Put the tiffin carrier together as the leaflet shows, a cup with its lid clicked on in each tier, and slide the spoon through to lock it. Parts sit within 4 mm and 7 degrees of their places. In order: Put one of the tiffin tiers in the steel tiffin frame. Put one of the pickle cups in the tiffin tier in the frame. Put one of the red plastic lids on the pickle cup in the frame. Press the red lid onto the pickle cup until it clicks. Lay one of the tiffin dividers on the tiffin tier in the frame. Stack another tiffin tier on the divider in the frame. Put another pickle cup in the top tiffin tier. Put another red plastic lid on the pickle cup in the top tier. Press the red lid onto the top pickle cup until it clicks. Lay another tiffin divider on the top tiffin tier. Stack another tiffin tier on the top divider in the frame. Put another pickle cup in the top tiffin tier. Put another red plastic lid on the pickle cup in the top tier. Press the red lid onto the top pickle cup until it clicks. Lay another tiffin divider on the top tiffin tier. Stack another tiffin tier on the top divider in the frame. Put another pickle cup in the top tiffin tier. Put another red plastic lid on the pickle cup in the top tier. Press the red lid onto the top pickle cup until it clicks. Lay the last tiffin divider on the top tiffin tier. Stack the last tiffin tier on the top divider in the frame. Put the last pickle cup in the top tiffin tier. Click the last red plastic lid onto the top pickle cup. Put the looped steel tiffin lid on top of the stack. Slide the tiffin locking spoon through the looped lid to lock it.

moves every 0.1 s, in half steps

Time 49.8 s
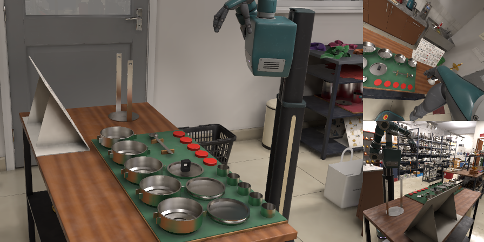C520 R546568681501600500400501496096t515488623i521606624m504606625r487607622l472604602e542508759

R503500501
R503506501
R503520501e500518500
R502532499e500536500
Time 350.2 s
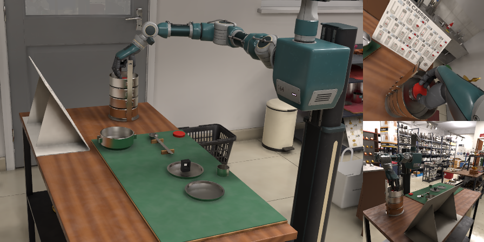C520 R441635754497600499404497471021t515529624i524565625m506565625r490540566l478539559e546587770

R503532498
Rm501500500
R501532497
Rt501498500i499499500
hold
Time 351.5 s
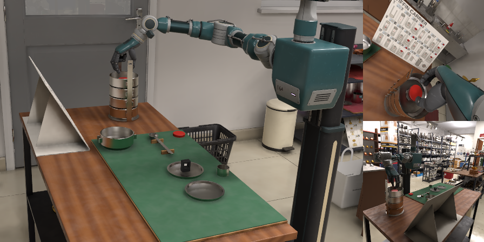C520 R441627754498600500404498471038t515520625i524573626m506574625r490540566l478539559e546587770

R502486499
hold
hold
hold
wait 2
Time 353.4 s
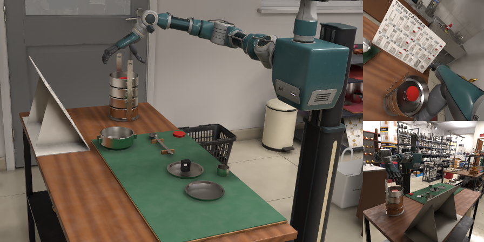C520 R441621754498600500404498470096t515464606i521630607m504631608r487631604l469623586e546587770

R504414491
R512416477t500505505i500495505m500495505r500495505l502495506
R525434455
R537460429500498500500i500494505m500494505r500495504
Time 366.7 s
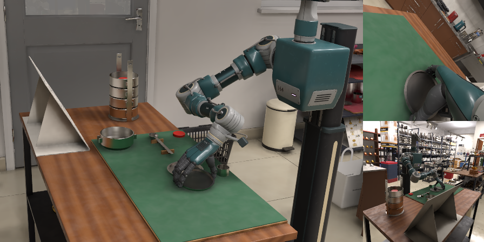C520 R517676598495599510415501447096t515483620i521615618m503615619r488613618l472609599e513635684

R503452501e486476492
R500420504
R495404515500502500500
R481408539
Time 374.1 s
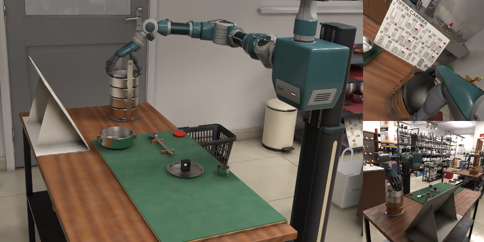C520 R441632753499600494404497471096t515482619i521614619m504614620r488612619l472609599e547586770

R503508498
R503506498
R503508498
R503508498
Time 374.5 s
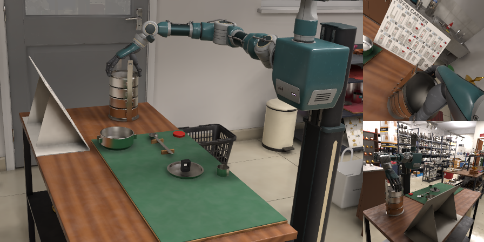C520 R441634753498600494404497471096t515482619i521614619m504615620r488612619l472609599e547586770

R502506499
Ri500491503m500493502r500497501
hold
hold
R502498499500500500500
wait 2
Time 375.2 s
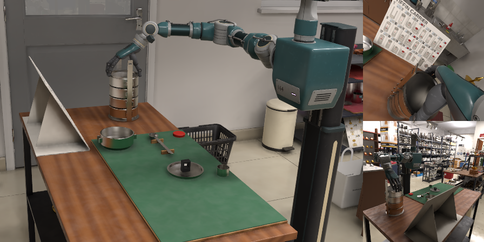C520 R441634753498600494404496471096t515482619i521613619m504614620r488612619l472609599e547586770

hold
R503498498
hold
hold
R502498499
R503498498
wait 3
Rt498512503i499493502m500495501r500499501
Rt500504502i500497501m500498501r500499500
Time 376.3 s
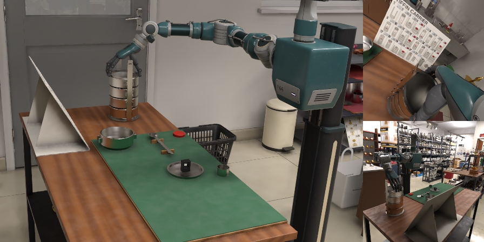C520 R441634753498600494404496471096t515482619i521614619m503614620r488612619l472609599e547586770

Rt500499500i500501500m500501500r500500499
Rt500499499i500501499m500501499r500501499l500501499
Rt499499499i500502499m500502498r500502499l500502498
Rt501498499i500502498m500502498r500503499l500503497
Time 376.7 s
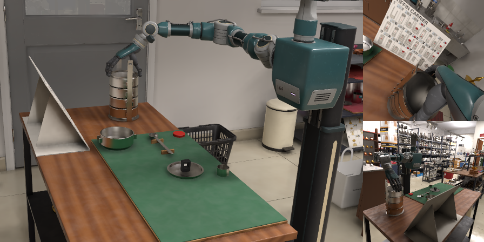C520 R441634753498600494404497471096t515480618i521616618m503616619r488613618l472610598e547586770

Rt501497498i500503498m500503498r500503498l500504497
Rt502496497i500501499m500501499r500505497
R502496499t499497498i500501500m500501500r500505497l500503498
R502490499t499498499l500503498
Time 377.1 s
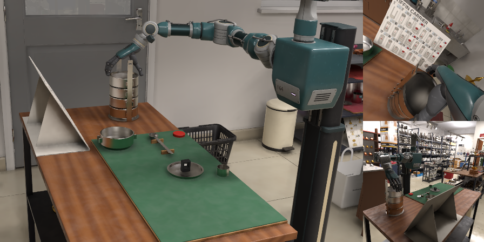C520 R441633753498600494404497471096t516475616i521618616m503619617r487619615l472615595e547586770

R502482499i500501500m501501500
R503476498
R503476498
R503482498
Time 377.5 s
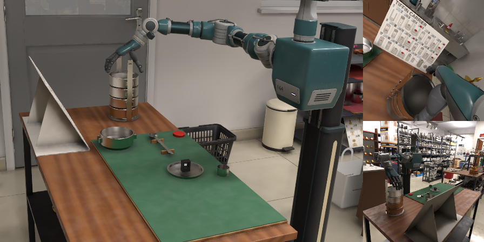C520 R441629753498600494404496471096t515475616i521619616m504619617r487620614l472616594e547586770

R502488499
hold
hold
hold
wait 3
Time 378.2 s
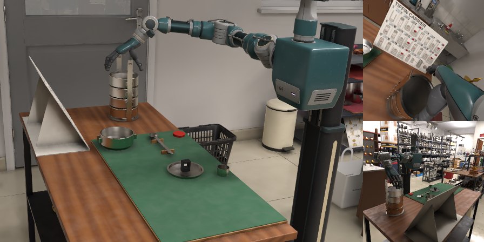C520 R441628753498600494404497471096t515475616i521619616m504619617r487620614l472616594e547586770

R503478498
R503452498
R503422498
R503408494500498500500t500497498i500502498m500503498r500502498l500503497
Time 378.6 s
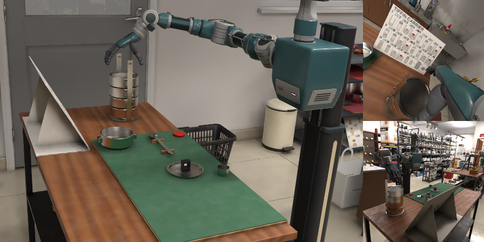C520 R441619753498600494404496471096t515475616i521619616m504619617r487620614l472616594e546587770

R504414479502492499500i500503497r500503497
R503434461502484499500t500497498l499503497
R504462440500474500500m500501499
R505484425501468502500
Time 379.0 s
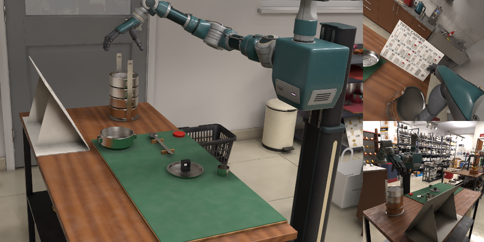C520 R442605745499600494408497460096t515471613i522622613m504622615r487623611l472618592e538590766

R506494415501466502500
R507496413498464501500
R507500413498464501500
R507504413501464502500
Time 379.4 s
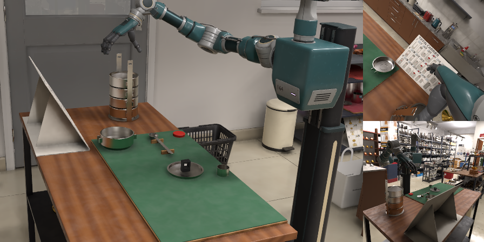C520 R443605727499600494422496438096t515471613i522622613m504623615r487623611l471618592e532594761

R507508413501464502500
R506514411498462501500e466514469
R507526413498462501500
R507536413501464502500
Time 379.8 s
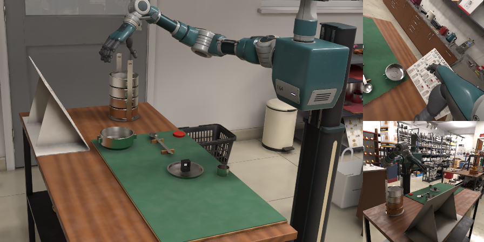C520 R443608709499600494442495419096t515471613i522622613m504623615r487623611l471618592e525597755

R508552414501466502500
R508566419500466500500
R507576424498468501500
R506580427499470503500
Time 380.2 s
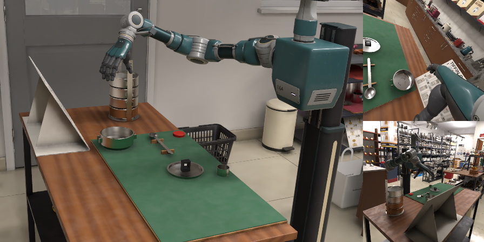C520 R444622692500600495463495407096t515471613i522622613m504623615r487623611l471618592e520604748

R507580429501470502500
R507580429501470502500
R504580428499470503500
R505582432500472500500
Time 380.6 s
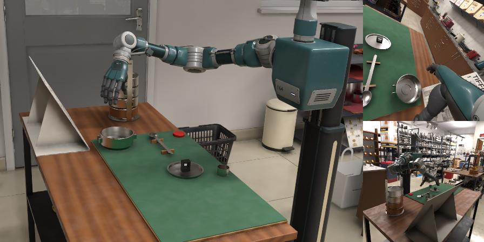C520 R445639677500600495485495401096t515471613i522622613m504623615r487623611l471618592e516612739

R505578446500476500500e485528458
R506572462501484502500
R506562478499490503500
R505552488
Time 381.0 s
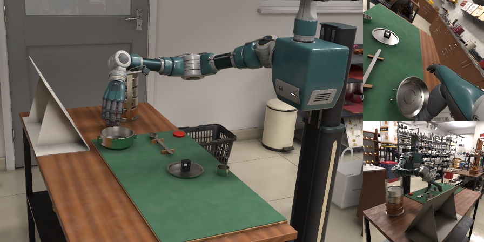C520 R446655668500600495498495400096t515471613i522622613m504623615r487623611l471618592e514618732

R502532496
R503516498500500500500
R503504498
hold
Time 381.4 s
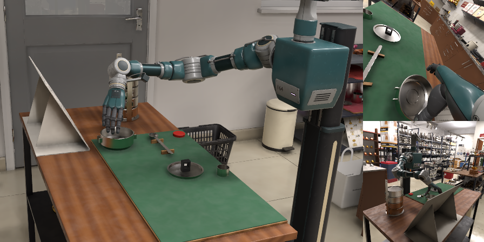C520 R446660667500600494499494400096t515471613i522622613m504623615r487623611l471618592e515620731

hold
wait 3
R504510502
R505522504
R505526504
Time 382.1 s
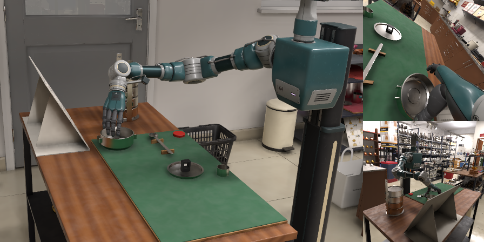C520 R446663668500600494499494400096t515471613i522622613m504623615r487623611l471618592e515621732

R503524501
R504524500
R504520500
R503512501
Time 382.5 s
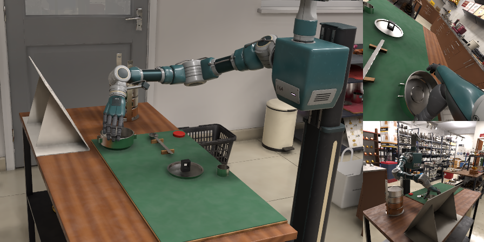C520 R446668668500600494499494400096t515471613i522622613m504623615r487623611l471618592e516623731

hold
hold
Rt500503501i500499501m500497502r500498502l500497503
Rt500507504i500493505m500492506r500492506l500492507
Rt500512507i500490507m500488508r500488508l501489509
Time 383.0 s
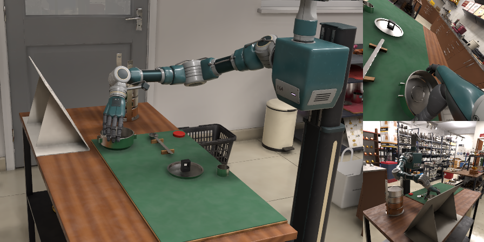C520 R446668668500600494499494400096t515476616i522618616m504617619r487618615l471612597e516623731

Rt500511507i500489507m500488507r500488507l501495504
Rt500504503i499496504m500499500r500496502
Rt501507502i499499500m500498499l500501499
Rt501517505i499493501m500496500r500499500
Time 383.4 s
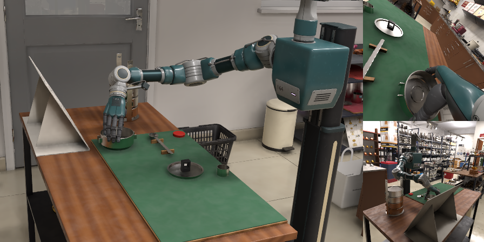C520 R446668668500600494499494400096t516479618i521617619m504615621r487612618l472608600e516623731

Rt500523506i499487503m500492501r500497501
Rm500492501
Rt499525506i499483506m500485504r501496501l499498501
Rt499527506l499497502
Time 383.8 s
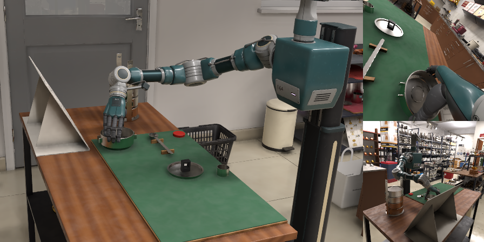C520 R446668668500600494499494400096t516481619i521614619m504614621r487612619l473604603e516623731

Rt498527506l499499501
hold
R502496499
R503476498
R502452499
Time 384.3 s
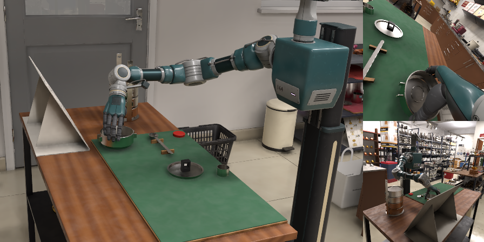C520 R446665668500600494499494400096t516482620i521615620m504615621r487612618l472604603e516622731

R502418503501504502500
R502398511500506500500t497525505
R501390525500514500500e497456527
R501394541500522500500e505456536
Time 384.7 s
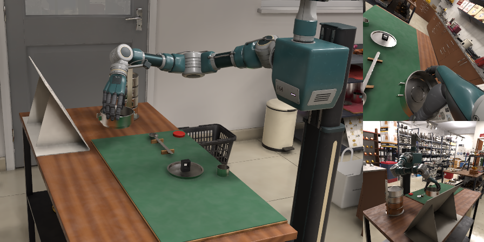C520 R445645672499600495491495401096t515482620i521615620m504615621r487612618l472604603e515615735

R500400556500528500500e514458543
R500404563500532500500
R500408567500536500500
R500406567500536500500
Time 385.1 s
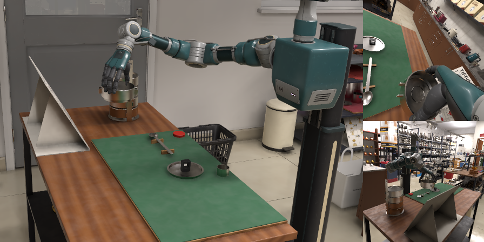C520 R445625686498600495468495406096t515482620i521615620m504615621r487612618l472604603e519606745

R500408567500536500500r501495502
R498410568500536500500
R499418570500536500500
R500428572500536500500t496524504m501485503r501494502
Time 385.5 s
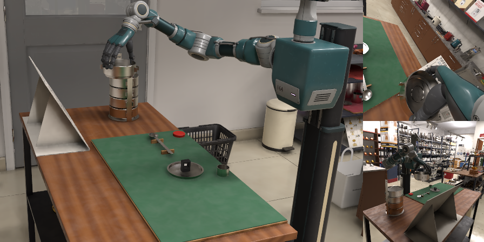C520 R444608701498600495444495417096t515482620i521615620m504615622r487612619l472604603e523599752

R500444572503538501500
R499458573503538501500
R499470573500538500500
R500478572500538500500r501493502
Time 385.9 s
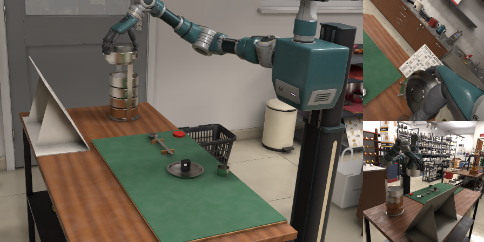C520 R443600717497600496423495436096t515482620i521615619m504615621r487612619l472604603e527595757

R500486572501538502500
R500490572501538502500
R501494573500538500500
R501496573502538499500
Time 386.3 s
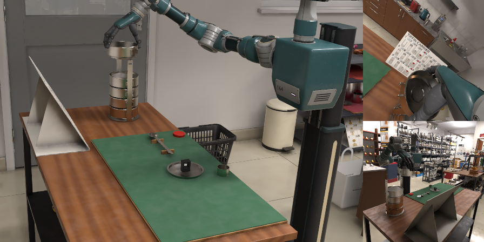C520 R442598733496600497408496460096t515482620i521615619m504615621r487612619l472604603e534592762

R499498573503538501500
R499498570501536502500
R502498566501534502500t496522504r501492503
R501500557500530500500
